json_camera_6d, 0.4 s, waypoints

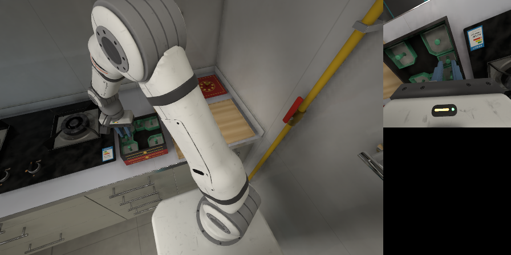R -278 26 717, 0 60 80, -100 5 -4, 20. Base. Camera 688, 0 -60 -80
{"arm": {"position": [-0.278, 0.026, 0.717], "rotation": [0.062, 0.800, -0.596, -0.998, 0.048, -0.039], "gripper": 0.020}, "base": [0.000, 0.000, 0.000]}

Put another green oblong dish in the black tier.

{"arm": {"position": [-0.219, -0.084, 0.782], "rotation": [-0.032, 0.800, -0.599, -0.999, -0.030, 0.014], "gripper": 0.028}, "base": [0.000, 0.000, 0.000]}
